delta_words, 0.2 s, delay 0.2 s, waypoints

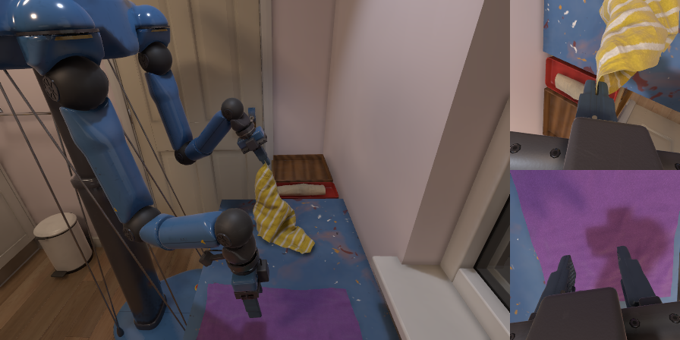R -26 568 397, 14 99 0, -5 0 -100, 50. L 19 445 864, 47 88 -2, -88 47 2, 2. Base. Camera 1504, -2 48 87, 100 5 0

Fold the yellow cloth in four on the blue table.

R right 1 tipaway 0 L right 36 up 44 away 6 tipaway 1 cw 1 tipright 5 open 1 B500500500
